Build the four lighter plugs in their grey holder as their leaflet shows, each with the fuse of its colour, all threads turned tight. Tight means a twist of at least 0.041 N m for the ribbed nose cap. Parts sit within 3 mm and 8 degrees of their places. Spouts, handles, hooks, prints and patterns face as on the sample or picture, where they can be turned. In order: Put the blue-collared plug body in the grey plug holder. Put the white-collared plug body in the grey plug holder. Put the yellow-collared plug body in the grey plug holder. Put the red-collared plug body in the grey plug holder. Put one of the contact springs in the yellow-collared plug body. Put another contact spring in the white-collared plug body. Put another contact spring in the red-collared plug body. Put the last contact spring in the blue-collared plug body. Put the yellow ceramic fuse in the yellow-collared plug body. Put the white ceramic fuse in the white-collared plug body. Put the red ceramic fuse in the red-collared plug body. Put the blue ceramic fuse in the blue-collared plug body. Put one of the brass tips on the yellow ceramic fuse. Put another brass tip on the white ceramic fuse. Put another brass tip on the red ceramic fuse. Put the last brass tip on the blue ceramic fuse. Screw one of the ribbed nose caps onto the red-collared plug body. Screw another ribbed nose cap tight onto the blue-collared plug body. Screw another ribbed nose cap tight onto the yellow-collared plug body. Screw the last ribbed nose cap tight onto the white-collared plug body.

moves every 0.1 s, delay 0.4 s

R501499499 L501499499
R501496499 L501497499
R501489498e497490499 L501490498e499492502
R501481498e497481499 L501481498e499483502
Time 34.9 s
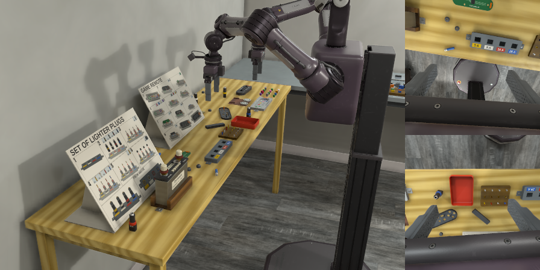C524 R563648765500600500472500404110e637561774 L509643675500600500528500596110e546563609

R501476498e497477499 L501476498e500479502
R501475499e497478499 L501476498e500479503
R501477499e497479499 L501478499e500480503
R501483499e496481501 L501483499e498483502
R501492499e495487502 L501492499e497489502
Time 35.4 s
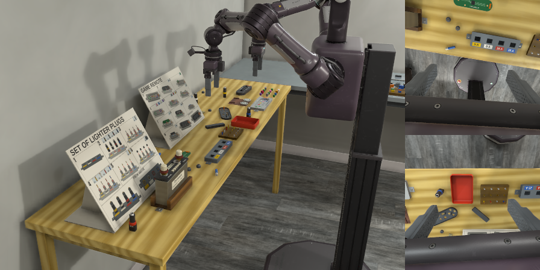C524 R563642765500600500472500404110e637556774 L509637675500600500528500596110e546558609

hold
hold
hold
L501498498
R501498498
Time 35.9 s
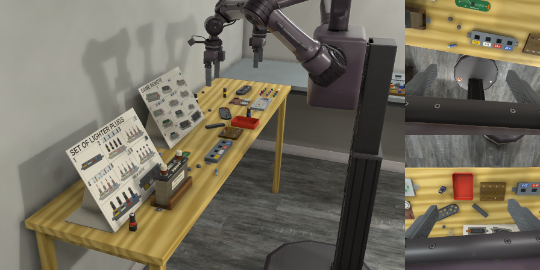C524 R563633765500600500472500404110e637546774 L509628675500600500528500596110e546548609

R501498499
R501498502
R502498505500501501500
R504498509500502503500
R505498513500503503500
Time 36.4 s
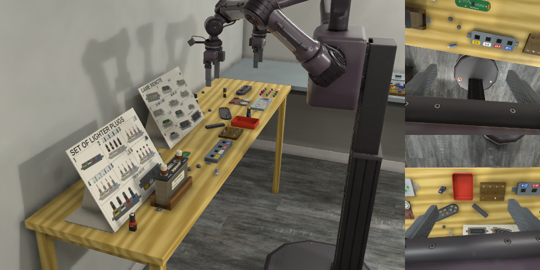C524 R563633765500600500472500404110e637546774 L509628675500600500528500596110e546548609

R507498516500503503500e510503502
R508498518499503504500e513504501
R509499520499503504500
R510501521499504504500
R511504522498504505500
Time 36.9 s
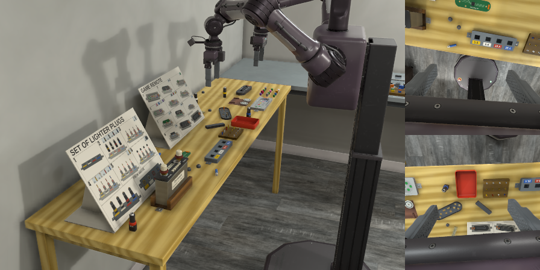C524 R564633771497600499469498405110e641548776 L509628675500600500528500596110e546548609

R513506522498503505500
R513509520498502504500
R513513517497502504500
R512516514497501505500e515523507
R510519510496499504500e513527509
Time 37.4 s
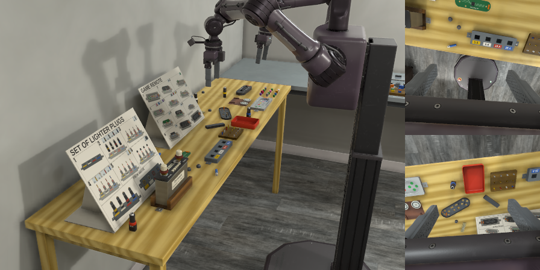C524 R569634783488599496463492407110e651555779 L509628675500600500528500596110e546548609

R507523507496498504500e508531510
R504526503496497504500e505533510
R502527498496495503500e501532510
R498529493496493502500e496533511
R495529490497491502500e491531510
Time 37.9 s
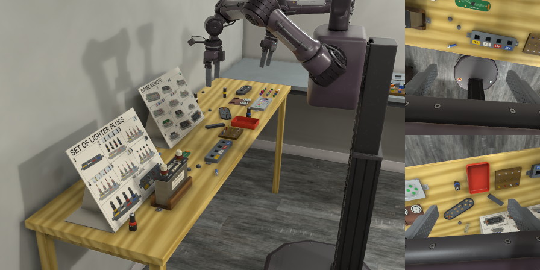C524 R575643792480597489463482409110e661567782 L509628675500600500528500596110e546548609

R492528487498489502500e489531510
R489526484499488501500e484530511
R487524483499487501500e479524510
R487523482500485500500e477520508
R486519483502484500500e475517507
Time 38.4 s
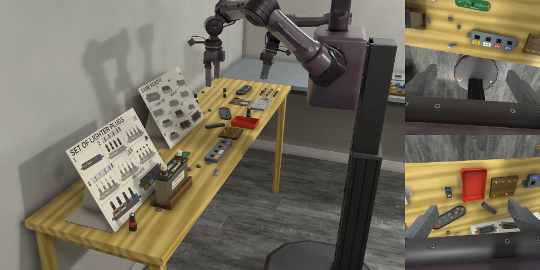C524 R574660790477595479477473406110e662584787 L509628675500600500528500596110e546548609

R487517484504484500500e475515507
R487514486505485500500e474509505 Le500500503
R489511489505485499500e474504505
R488509492507482499500e470501505
R490507495508484498500e473498503
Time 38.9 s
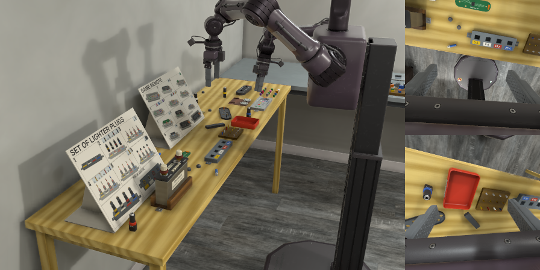C524 R566672781483595473504474404110e652596792 L509628675500600500528500596110e546548609

R492505498507486498500e476496502
R493502501507487499500e478493501 Le500501503
R495500503508489498500e480492500
R496499505508490498500e482492500
R496498506507491498500e483490499
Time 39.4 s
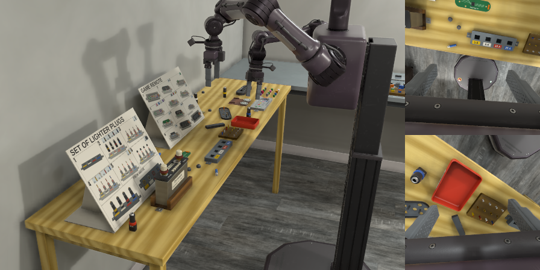C524 R560678777492598481533484407110e639598793 L509628675500600500528500596110e546548609

R497497506506493499500e487493499
R498497505506494499500e490492499
R499498505505495499500
R499497503503496499500
R500497501502498499500
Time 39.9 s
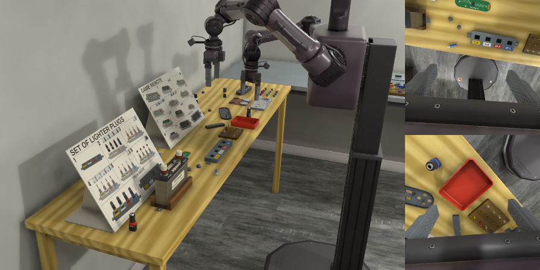C524 R556679780498600493551495414110e629594793 L509628675500600500528500596110e546548609

R500498500
hold
hold
hold
hold
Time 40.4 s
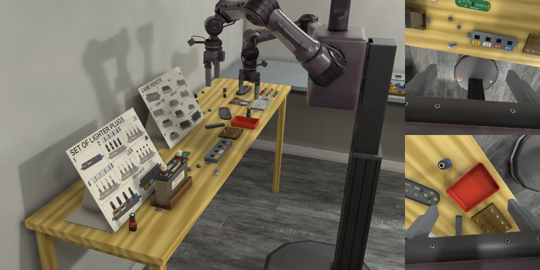C524 R555678782500600500557500418110e626591793 L509628675500600500528500596110e546548609

hold
R502498498
R502498497
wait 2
R501500500500500500460 L501499498500501500500
R502504507500502500460 L501499494500506500500
R504509515500506500460 L500500488501514500500
R505516525500510501500 L500500481501524500500
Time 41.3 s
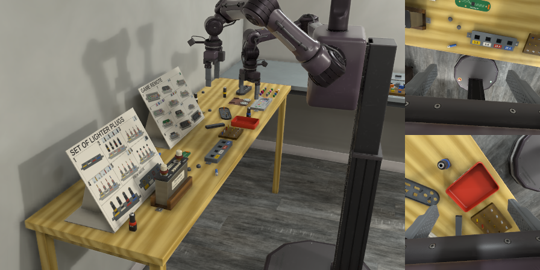C524 R556678782500600500557500418110e626591793 L509628675500600500528500596110e546548609

R507522534500513501460 L500499475500531501500
R508526537501514500460 L500499473500534500500
R507527534501513500467e492504499 L500499474500533500500e508493485
R504523521500508500500 L500500480500525500500
R501516508500504501500 L501500487500516500500
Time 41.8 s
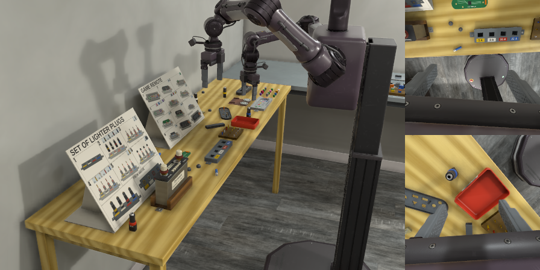C524 R557684791500600499547500412074e628593793 L508628669500600500554500584110e547547605

R501509501 L501500493500508500500
hold
L501499498
hold
hold
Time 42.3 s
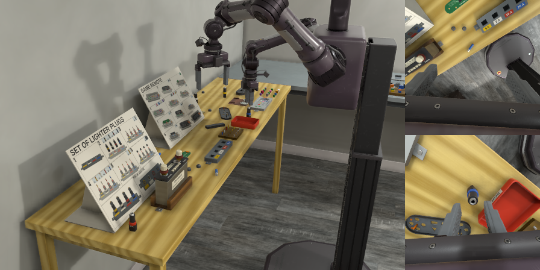C524 R559696804500600499532500405036e626596793 L508628659500600501586500551110e551544596

hold
L501500498
L502499497
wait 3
R501505498501500499500
R502512498
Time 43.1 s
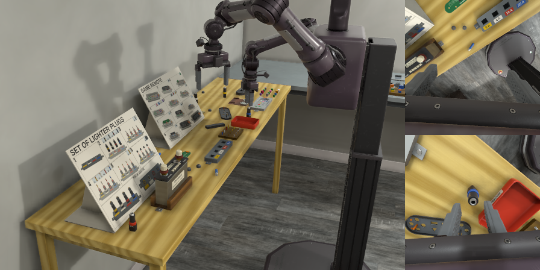C524 R559696804499600500532500405036e626596793 L509628658500600500586500551110e551544596

R502515498
R501515499
R501512499
R501508498
R500503499
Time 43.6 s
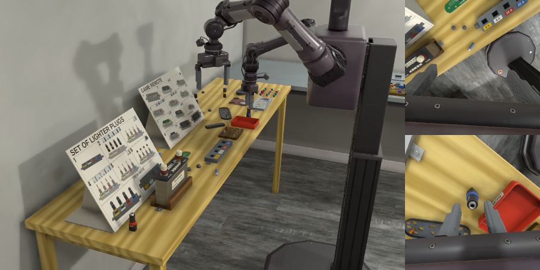C524 R559700804500600500532500405036e625597793 L509628658500600500586500551110e551544595

hold
R501499499
R501499498500500500478
hold
hold
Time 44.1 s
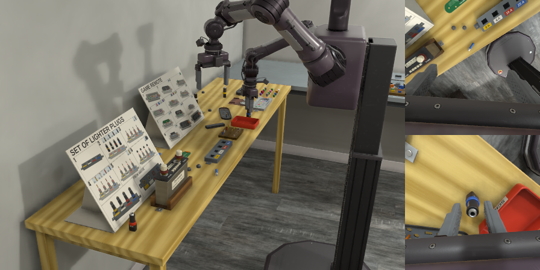C524 R559705804500600500532500405036e623599793 L509628658500600500586500551110e551544595

R501499499
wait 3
R501499499500500500495
hold
hold
R500489499
R500479496
R496470486500498501500
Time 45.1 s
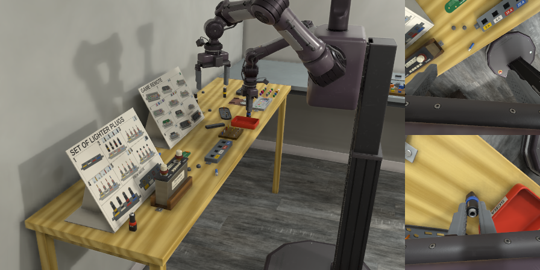C524 R559705804500600500532500405017e623599793 L509628658500600500586500551110e551544595

R490466475500497500500
R484475461500496500500e486491498 Le498501504
R479490450500495500500e477494497
R477498447500495500500e471498495
R478500447500496499500e465499492
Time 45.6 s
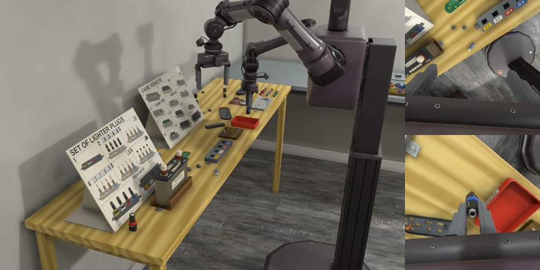C524 R558696800499600500533500406017e626597793 L509628659500600500586500551110e551544595

R478499446500496500500
R479499446500495501500
R479499446500495500500
R478499446499495500500e459501480
R478500446499496500500e459500477
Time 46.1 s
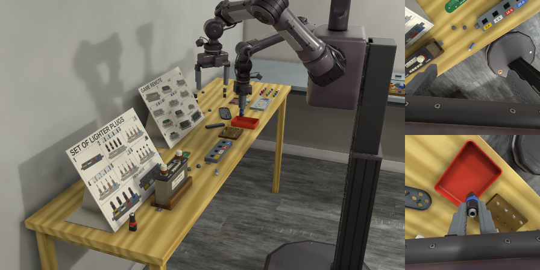C524 R546692772500600501541500409017e614594791 L508628658500600500586500551110e551544595

R478499447500496500500
R478499447500495500500
R478500447500495501500
R480506451500496501500
R484512459500496500500e471508467
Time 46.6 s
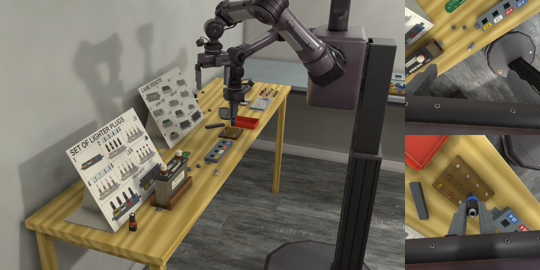C524 R534692743500600500549500413017e593594781 L509628658500600500586500551110e551544595

R491516476e482508477 L501500500
R497517492500499501500
R501510500
R502503501
hold
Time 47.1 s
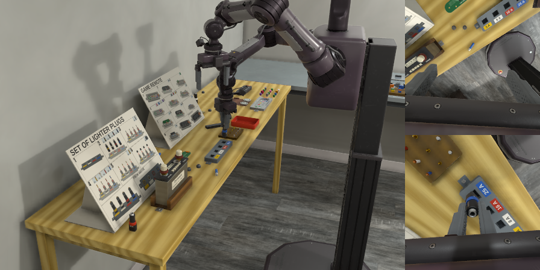C524 R524696717501600501556500417017e575598764 L508628658500600500586500551110e552544595

hold
hold
hold
R501499501
R501499502
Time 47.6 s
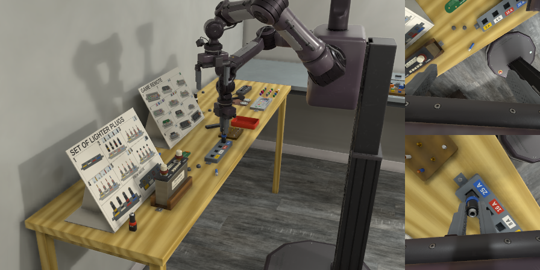C524 R523700716500600500557500418017e573600761 L509628658500600500586500551110e551544595

hold
hold
hold
R501500499
R501502499500501500500
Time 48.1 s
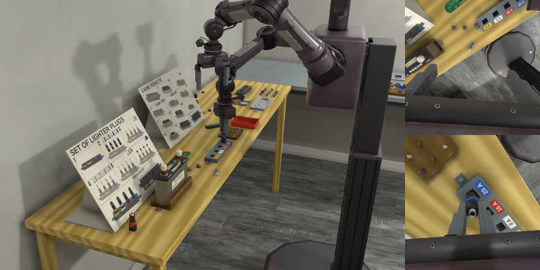C524 R523700716500600500557501418017e573600761 L508628658500600500586500551110e551544595

R502503499
R502504500
R501504500
R501504500
R501505500
R501505500
R501504500
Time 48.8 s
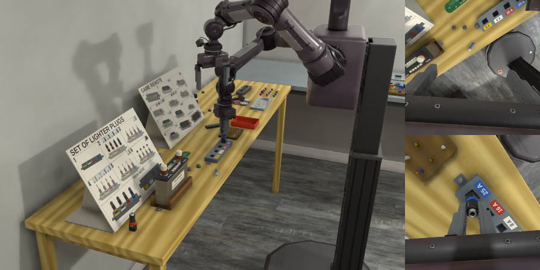C524 R523701716500600500556500417017e573601761 L508628658500600500586500551110e551544595

R501504500
hold
R501500500
hold
hold
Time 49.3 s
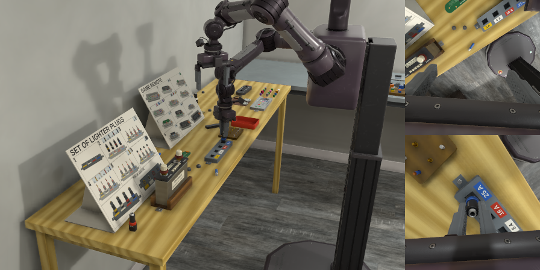C524 R523704716500600500556500417017e573603761 L508628658500600500586500551110e551544595

R501500500500500500515
hold
hold
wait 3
R502494499
R501487499
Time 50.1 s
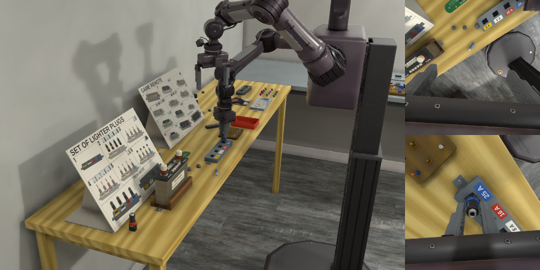C524 R523705716500600500556500417030e573603760 L508628658500600500586500551110e551544595

R501484500500496500500
R501485500500489500500
R501487500500480500500
R501489500500473500500e497487498
R501492500500474500500e497488498
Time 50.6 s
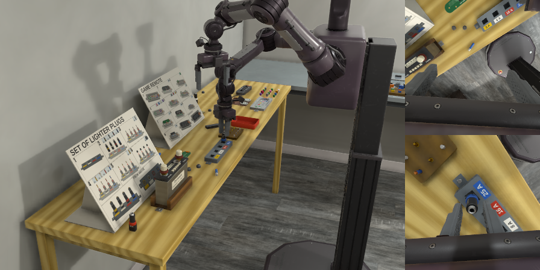C524 R523701716500600500557500418032e573602761 L508628658500600500586500551110e551544595

R501494500500480500500e498491498
R501496500500488500500e498495497
R501498500500495500500e499501499
Re499502499
hold
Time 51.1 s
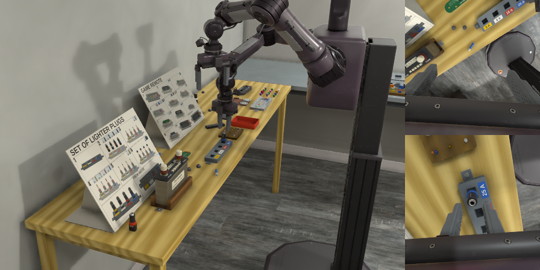C524 R523696716500600500585500447032e573596761 L508628658500600500586500551110e551544595

hold
B500499500
B502494500
B504488499
B506482498
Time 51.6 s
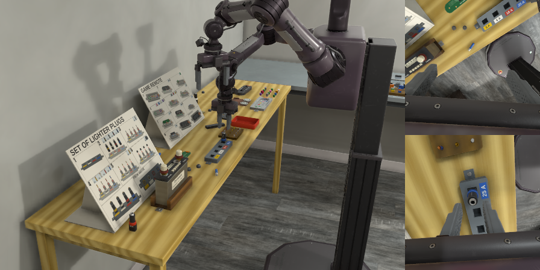C524 R523695716500600500589500453032e573594761 L508628658500600500586500551110e552544595

B508476498
L502499503 B510470498
B512465497
B513460496
B515455496
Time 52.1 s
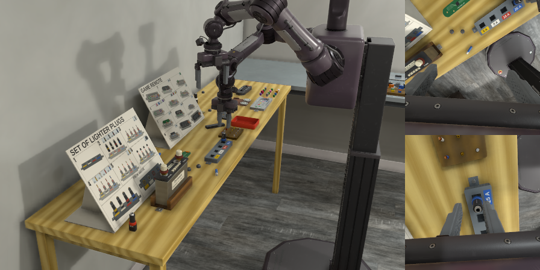C524 R523695722500600501588500453032e573595766 L508628664500600501586500550110e551544601

B516451496
B518447496
B519443496
B519441495
B520438495
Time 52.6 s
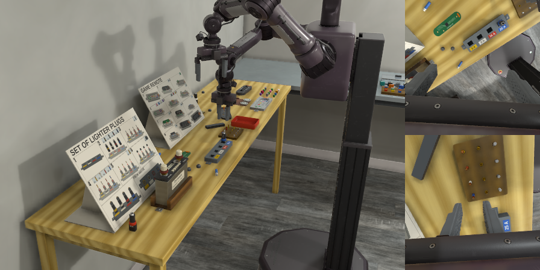C524 R523695747500600501588500452032e574595789 L507628689500600501587500549110e550544623

B521435495
B522434495
B522434494
B522433494
B522433495
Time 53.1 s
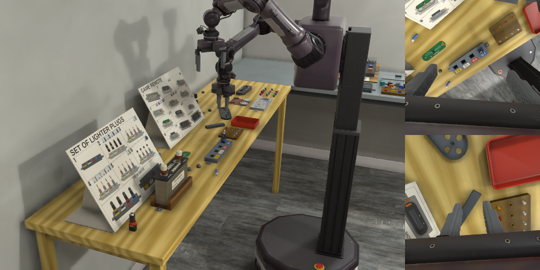C524 R524695784500600500587500450032e575595824 L507628726500600501588500548110e548544659

B522434495
B522435495
B521437495
B520440495
B518443495
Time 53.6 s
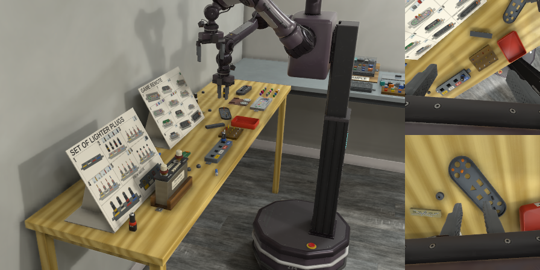C524 R525695826500600500586500449032e577595864 L507628769500600500589500546110e547544700

B517446496
B517450496
B516454496
B514458497
B512463497
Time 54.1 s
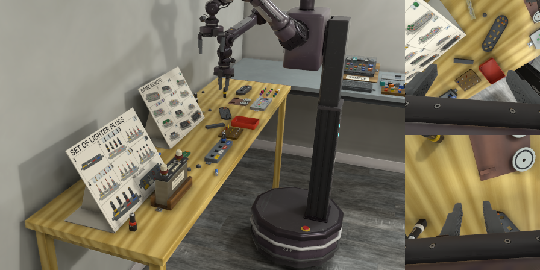C524 R527695864500600500585500447032e580595902 L508628808500600500590500544110e547544738

B510469497
B508475498
B506481499
B505486499
B503492499
